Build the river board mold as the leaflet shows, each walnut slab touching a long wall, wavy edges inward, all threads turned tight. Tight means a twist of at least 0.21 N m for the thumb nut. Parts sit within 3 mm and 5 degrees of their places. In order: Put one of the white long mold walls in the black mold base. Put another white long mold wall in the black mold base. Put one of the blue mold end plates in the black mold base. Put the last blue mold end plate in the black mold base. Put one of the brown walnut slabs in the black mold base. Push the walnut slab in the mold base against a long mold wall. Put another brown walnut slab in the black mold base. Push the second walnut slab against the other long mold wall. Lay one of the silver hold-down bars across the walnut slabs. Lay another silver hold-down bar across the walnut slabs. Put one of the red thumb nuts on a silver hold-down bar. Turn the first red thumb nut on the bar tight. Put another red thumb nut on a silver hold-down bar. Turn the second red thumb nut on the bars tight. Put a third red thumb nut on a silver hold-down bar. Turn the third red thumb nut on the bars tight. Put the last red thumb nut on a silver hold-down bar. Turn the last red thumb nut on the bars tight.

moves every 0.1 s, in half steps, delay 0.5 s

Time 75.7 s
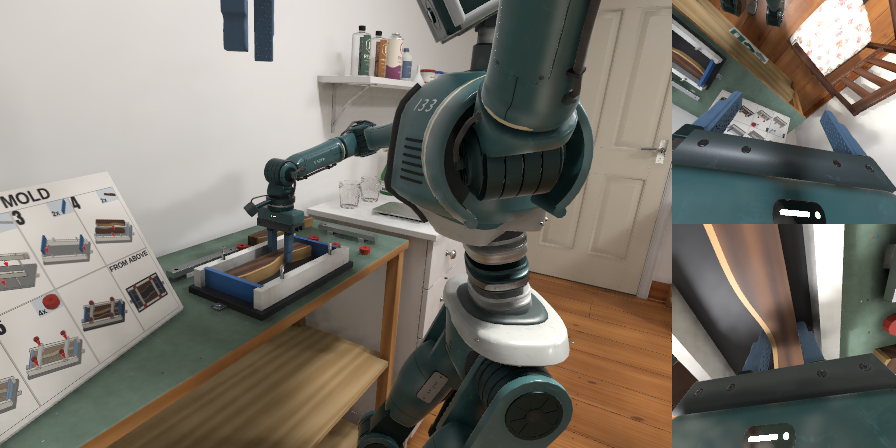C516 R473596506500600501417499556037e525525556 L478489371500600499494499400110e532454322

R500474500
R498454499500500500503
R494446498500500500525
R485466489
R475490480500500500540
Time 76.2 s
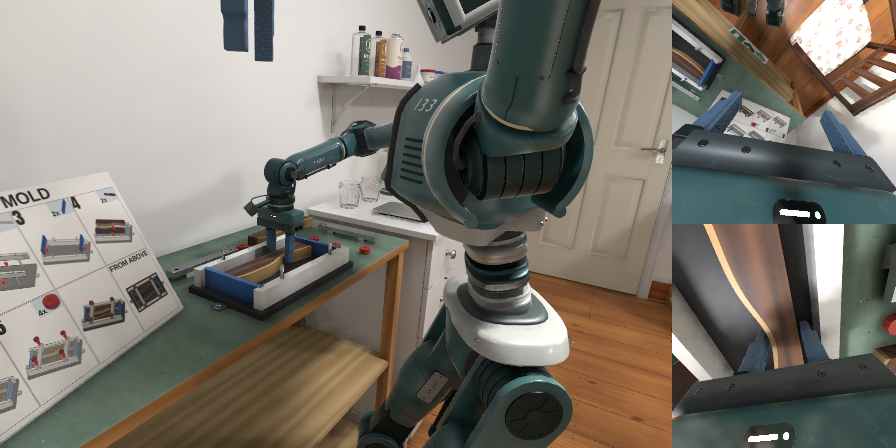C516 R473596506500600501417500556043e525525556 L478489371500600499494499400110e532454322

R469498478498500499540
R471500479498500499535
R474500482
R478500485
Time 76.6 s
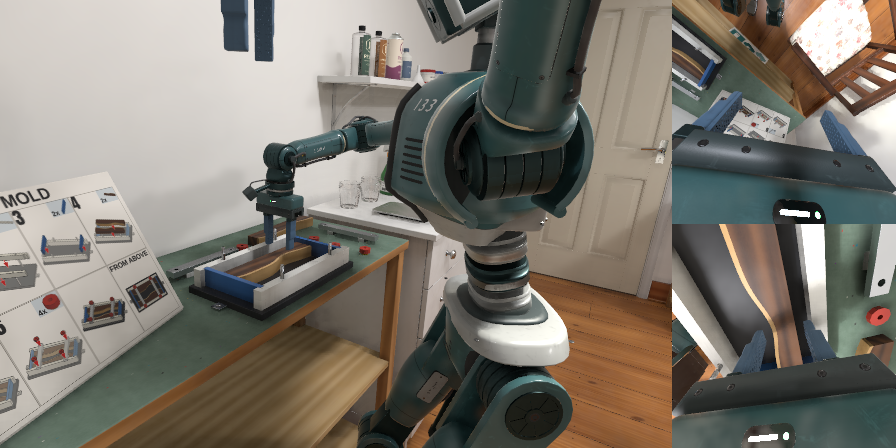C516 R472586505500600501417499556058e526522556 L479489371500600499494499400110e532454322

R486500491
hold
R500500500
hold
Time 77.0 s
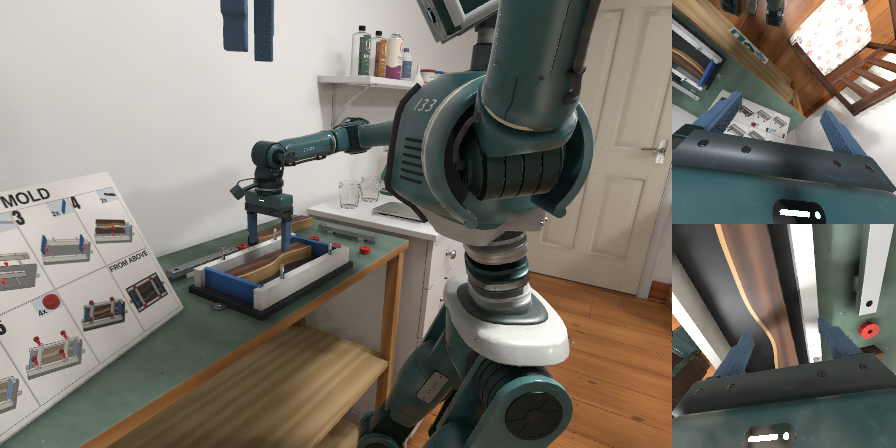C516 R466586500501600500417500556094e519524553 L478489371500600499494499400110e532454322

R500504500
R500520500
R500536500
R502542501
R500538500500500500475
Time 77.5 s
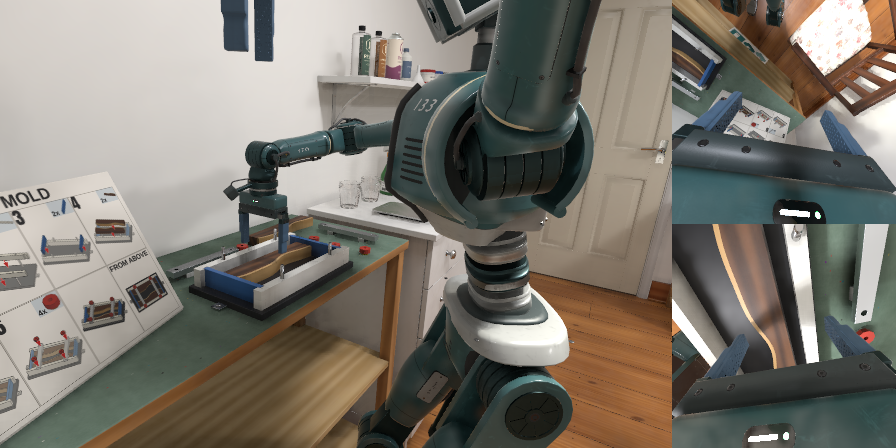C516 R464586499500600500417500556107e516524551 L479489371500600499494499400110e532454322

R495522503
R490508505499500502460
R489500507499500502463
R491500508
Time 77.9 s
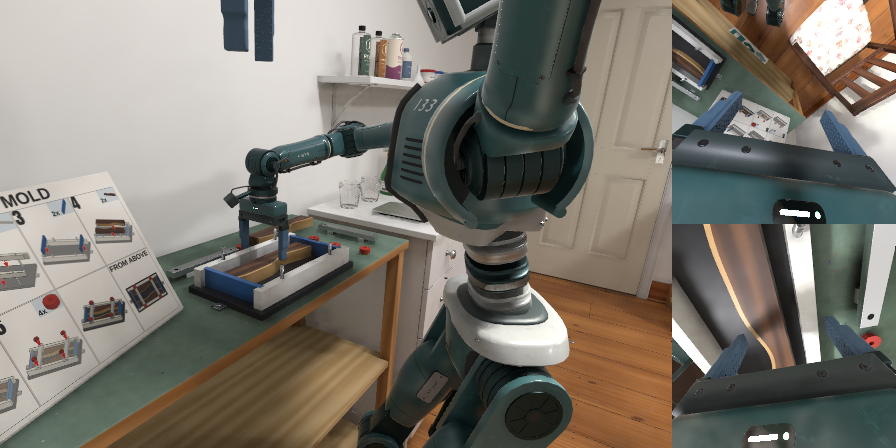C516 R464591499500600500417500556107e516526551 L478489371500600499494499400110e532454322

hold
R498500501
hold
hold
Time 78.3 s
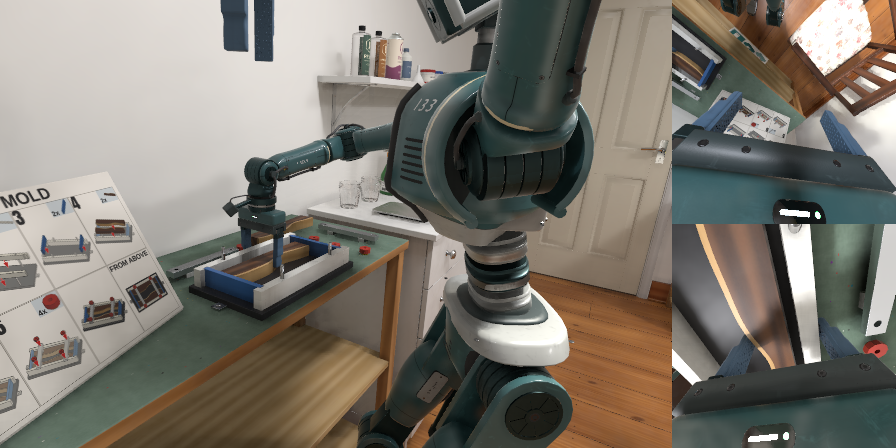C516 R462595500500600500417500556076e516528550 L479489371500600499494499400110e532454322

hold
hold
R500500500500500500513
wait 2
R500500500
hold
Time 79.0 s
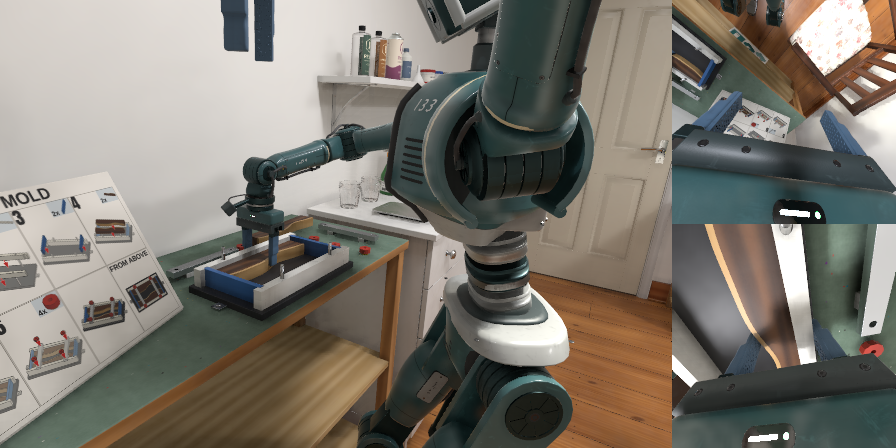C516 R461595500500600500417500556068e516528550 L479489371500600499494499400110e532454322

hold
R500484500
R499464502500502500500
R499438510500512500500
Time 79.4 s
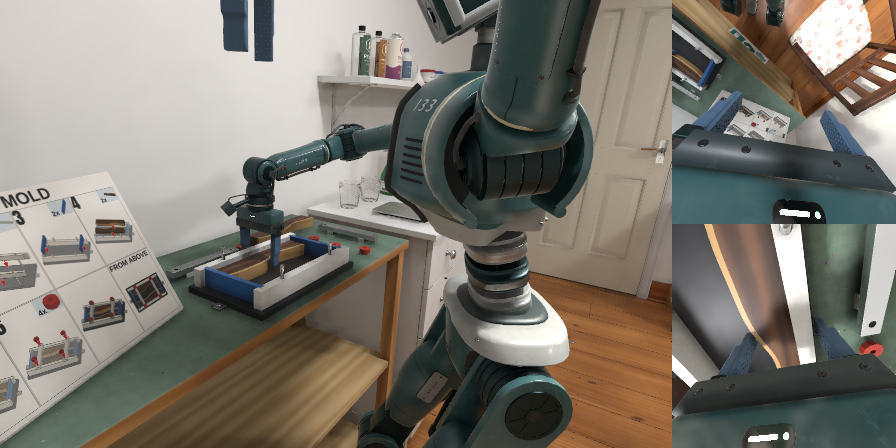C516 R461595500500600500417500556081e516528550 L479489371500600499494499400110e532454322

R502422521501526498500
R502432540501554498500
R503452559500580500497e535474523
R504466568500592500500e537478522
R504474570500594500500e538482520
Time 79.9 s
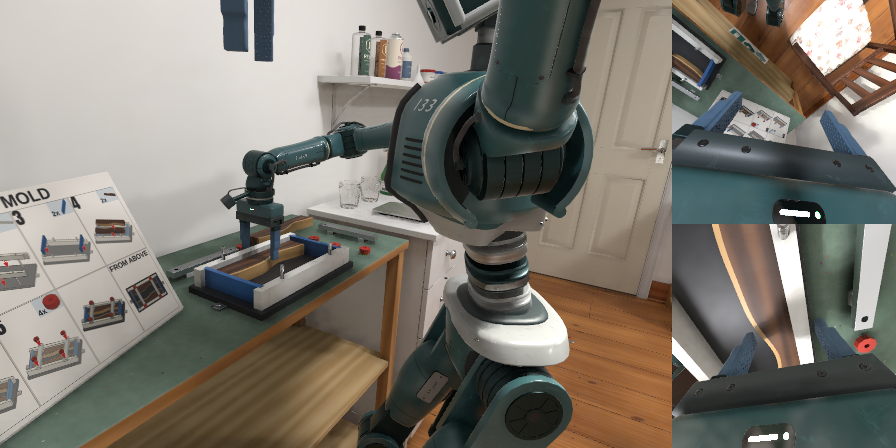C516 R461590501500600500418500558081e516526550 L478489371500600499494499400110e532454322

R504482570500592500500
R504488568501592498497
R504498568501592498500
R504508570500592500500
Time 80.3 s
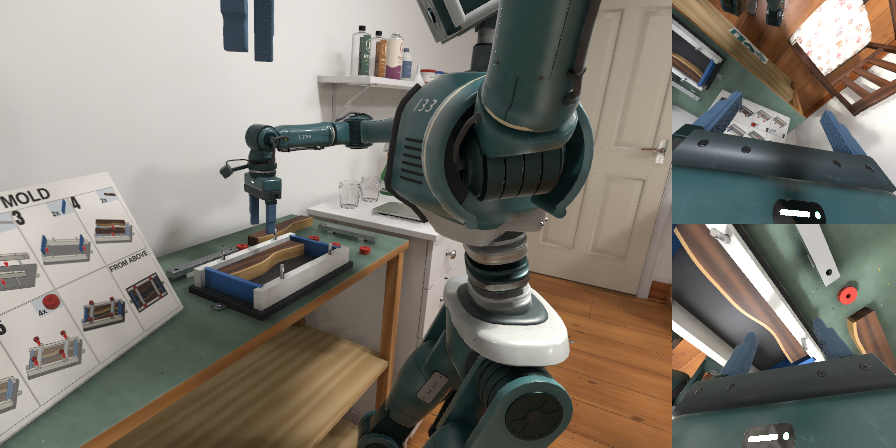C516 R462576511500600500454500589078e521520554 L478489371500600499494499400110e532454322

R504516570500592500500
R504522568500592500497
R504530568502592501500
R504536568502592499500
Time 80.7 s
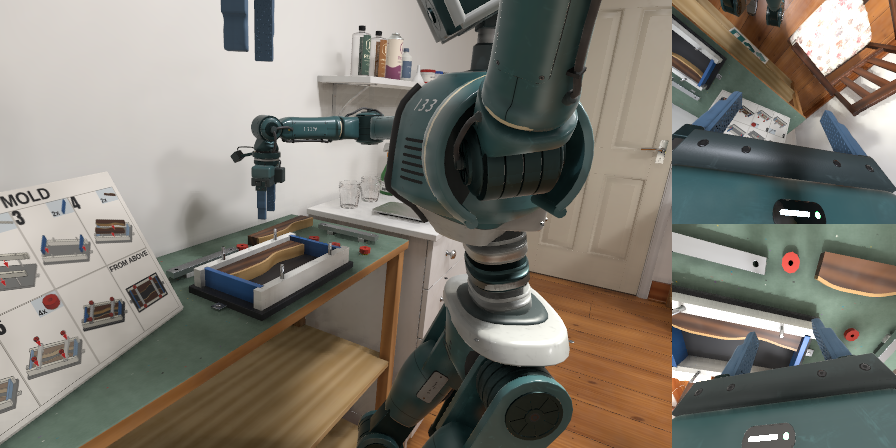C516 R463572526500600500523500597075e529518558 L479489371500600499494499400110e532454322

R504540568500594500500
R504544568500592500497
R505546566500590500500
R505544560500582500500e500500500
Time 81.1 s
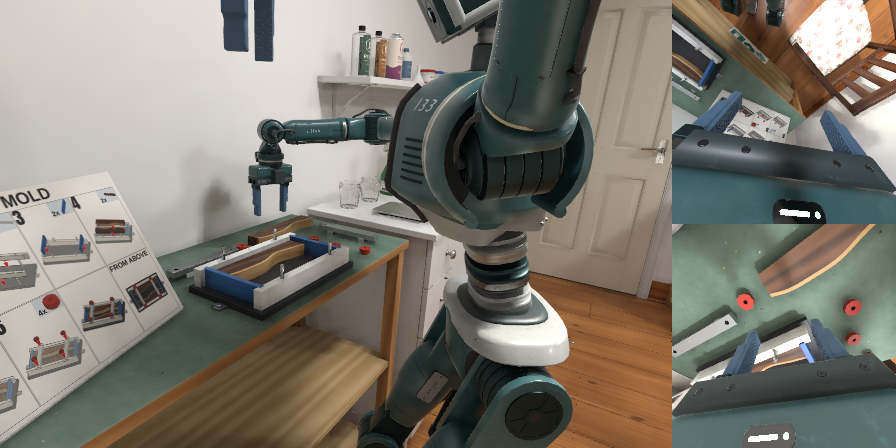C516 R463577543500600500586500551072e536518561 L479489371500600499494499400110e532454322

R502534547502564501500e498498499
R501522532502542501500e496504499
R502512515500520500500
R501504504500506500500
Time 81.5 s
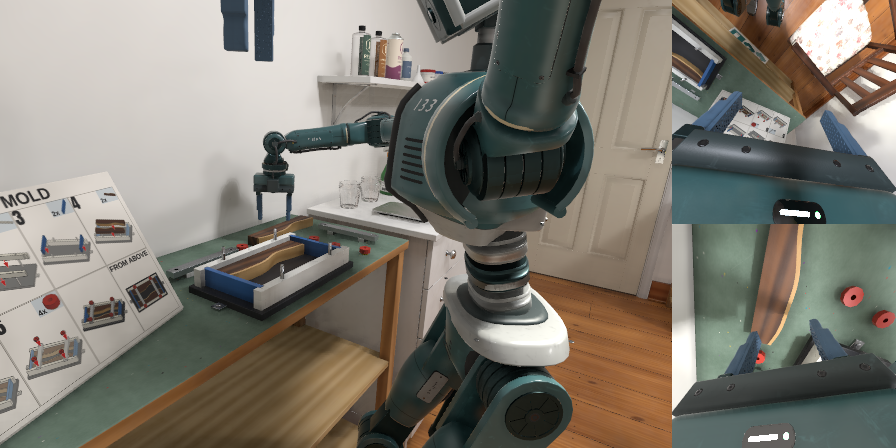C516 R464585557500600500600500492069e537519561 L479489371500600499494499400110e532454322

R500500500
hold
hold
hold
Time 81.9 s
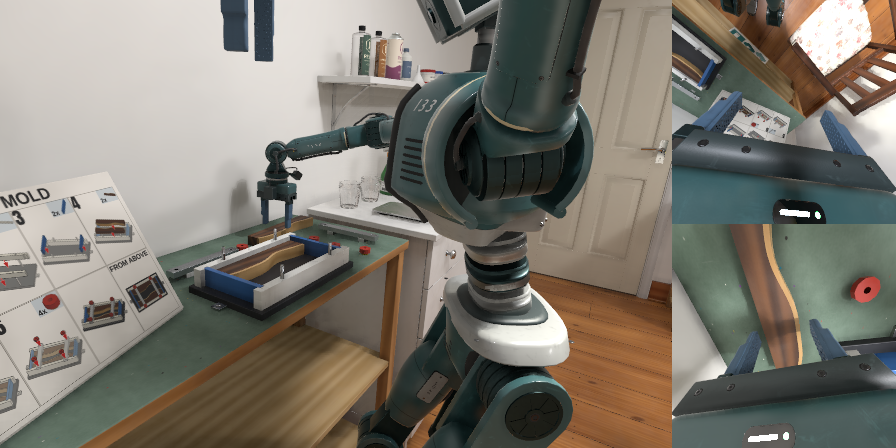C516 R465592566500600500587500450069e537520561 L478489371500600499494499400110e532455322

R496514499
R492528498500502500500
R494536498
R498532499
R501520498
hold
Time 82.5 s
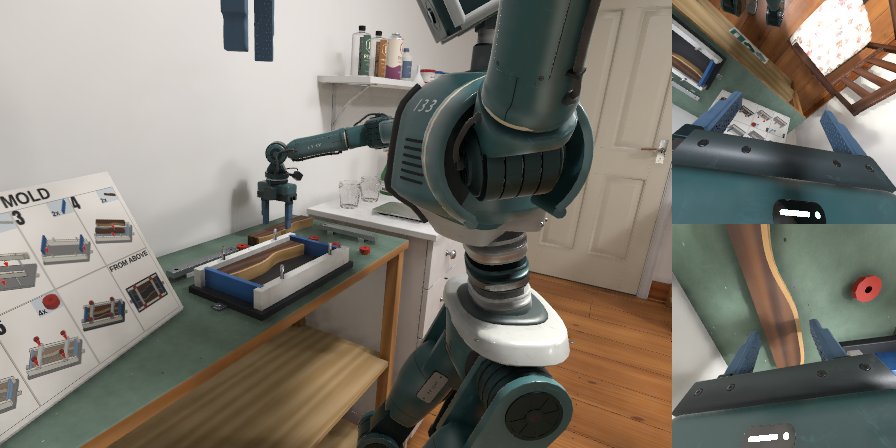C516 R465593566500600500587500450069e536520561 L479489371500600499494499400110e532454322

hold
hold
R500500500500500500460
R500500500500500500460
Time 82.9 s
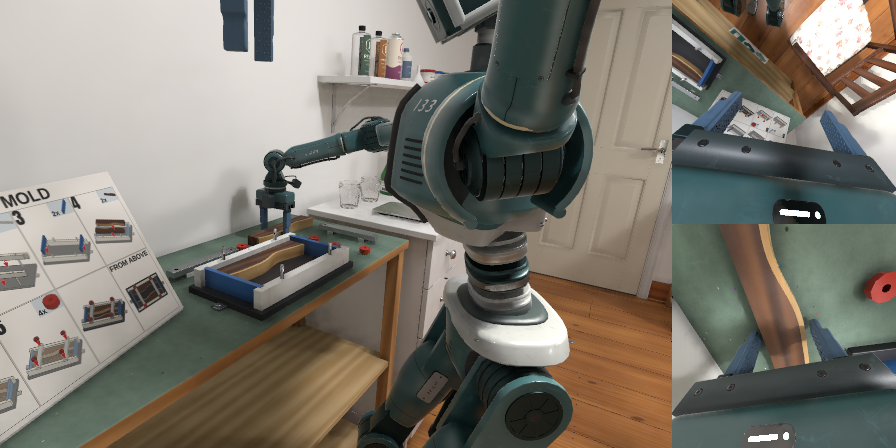C516 R464599566500600500586500449069e535523560 L478489371500600499494499400110e532454322

R500500500500500500460
R500500500500500500460
R500500500500500500490
R500500500500500500490
R500500500500500500490
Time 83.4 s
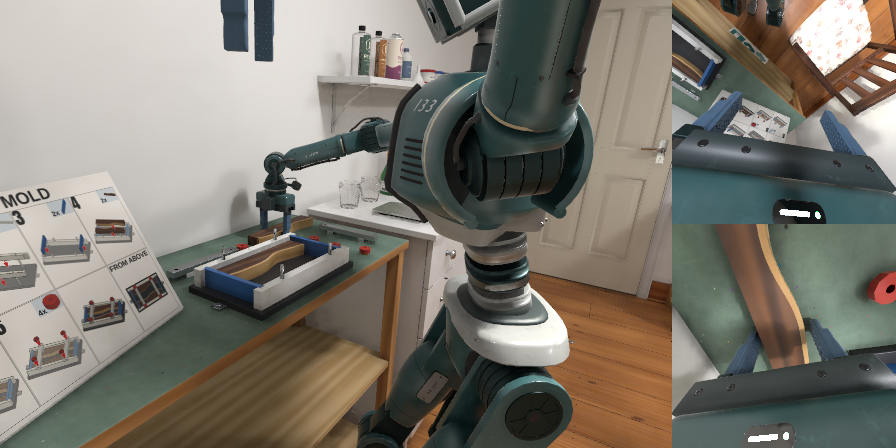C516 R464600566500600500586500449061e534523560 L478489371500600499494499400110e532454322

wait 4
R500484500
R500464500500498500500
R502434494500490500500
R504412480500476500500
R511410457500448500500
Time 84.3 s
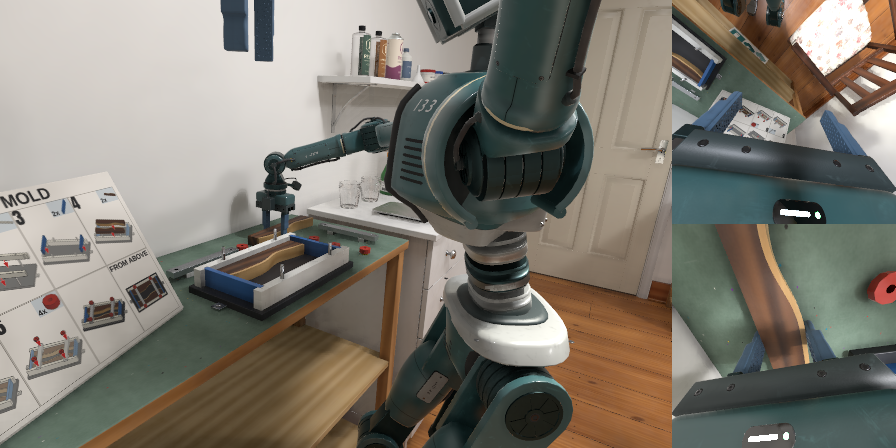C516 R464600566500600500586500449053e535523560 L478489371500600499494499400110e532454322

R517420436500422500500
R522430429500410500500
R522436427501406498500
R521444425501406498500
